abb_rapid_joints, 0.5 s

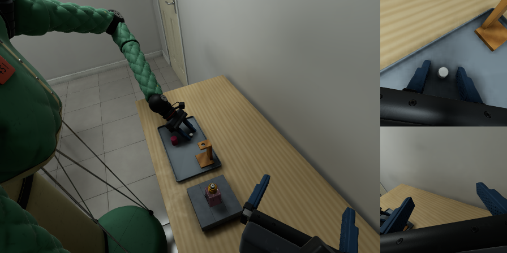R joints 3 15 39 127 79 -82 139, 606 -472 407, 79 58 -19, 60 -80 4, 110. L joints 60 49 -111 118 1 -35 -112, 579 89 22, 48 -51 -71, -73 -68 0, 46. Torso joints 890. Camera 420 -564 739, 17 69 -70, 93 -34 -11
T_ROB_R: MoveAbsJ [2.6,14.9,39.2,127.0,79.3,-82.2,139.0], vmax, fine, tool0;
T_ROB_R: g_MoveTo 110.0;
T_ROB_L: MoveAbsJ [59.6,48.8,-111.4,117.7,0.8,-35.1,-111.7], vmax, fine, tool0;
T_ROB_L: g_MoveTo 46.3;
Set_torso [890.3];

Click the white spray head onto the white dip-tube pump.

T_ROB_L: g_MoveTo 6.3;
